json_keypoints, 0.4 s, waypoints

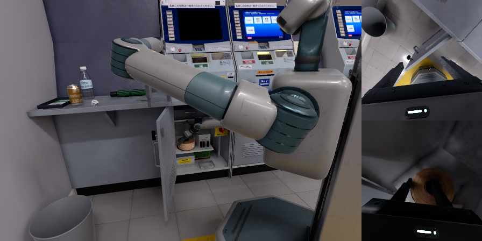R 815 -410 345, 64 -9 -76, -14 -99 0, 67. L 627 24 791, 0 0 -100, 0 -100 0, 128. Camera 23 676 986, 56 -76 -32, -81 -58 -4
{"right": {"points": [738.4, -399.2, 436.7, 821.0, -367.4, 344.8, 808.8, -453.2, 345.1]}, "left": {"points": [626.8, 23.9, 911.2, 627.1, -50.1, 791.2, 627.0, 97.9, 791.2]}}

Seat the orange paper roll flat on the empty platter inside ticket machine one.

{"right": {"points": [741.1, -402.6, 432.5, 827.8, -371.3, 344.2, 815.8, -457.1, 344.5]}, "left": {"points": [627.0, 23.7, 911.2, 627.2, -50.2, 791.2, 627.1, 97.8, 791.2]}}
